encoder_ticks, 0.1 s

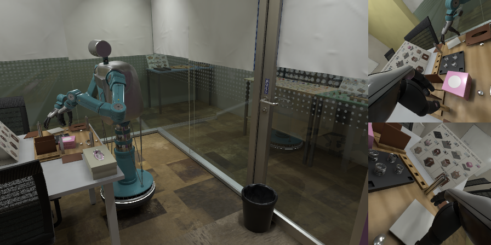R joints 21 33 -28 112 26 -70 18, 479 -199 809, 0 0 -100, 95 32 0, 96, tips 15 -16 121, 21 110 122, 4 110 123. L joints 27 59 -16 128 70 -75 -2, 419 251 952, 0 1 -100, -71 71 1, 24, tips 15 -27 124, 21 -66 126, 4 -66 125. Torso joints 298. Base. Camera 530 2005 1517, -45 -82 -34, -87 49 -2
2292,2428,1731,3325,2346,1247,2249,96,15,-16,121,21,110,122,4,110,123,2354,2718,1867,3503,2847,1191,2030,24,15,-27,124,21,-66,126,4,-66,125,298,0,0,2048

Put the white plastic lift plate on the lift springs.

2285,2426,1732,3317,2345,1259,2248,96,16,-16,121,21,109,122,4,111,123,2354,2718,1867,3503,2847,1191,2030,24,15,-27,124,20,-67,126,4,-66,125,298,0,0,2048
